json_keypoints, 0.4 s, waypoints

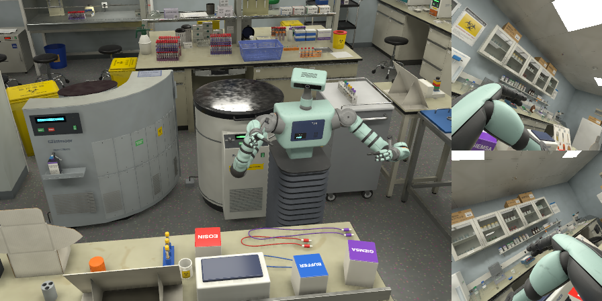R 476 -342 468, 90 43 -12, 44 -85 28, 81, tips 13 -10 103, 18 89 104, 3 90 105. L 527 174 390, -6 -100 -7, -94 8 -34, 81, tips 13 10 103, 18 -89 104, 3 -89 105. Base. Camera 2136 -748 1427, -86 12 -50, 14 99 -1
{"right": {"points": [368.0, -393.8, 482.0, 453.3, -299.7, 453.8, 497.9, -385.3, 482.2], "thumb": [12.6, -10.3, 103.3], "index": [17.8, 89.0, 104.3], "middle": [3.4, 89.6, 105.3]}, "left": {"points": [534.4, 293.2, 398.1, 479.6, 177.8, 373.0, 573.8, 169.5, 407.4], "thumb": [12.7, 10.3, 103.3], "index": [17.8, -89.0, 104.3], "middle": [3.4, -89.5, 105.3]}, "base": [0.0, 0.0, 0.000]}

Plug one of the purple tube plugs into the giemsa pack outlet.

{"right": {"points": [366.4, -393.2, 483.4, 452.0, -299.4, 455.5, 496.2, -385.1, 484.1]}, "left": {"points": [532.7, 292.7, 399.1, 486.5, 176.5, 376.9, 564.1, 169.8, 405.4], "index": [13.6, -89.0, 104.3], "middle": [4.4, -38.2, 74.6]}}
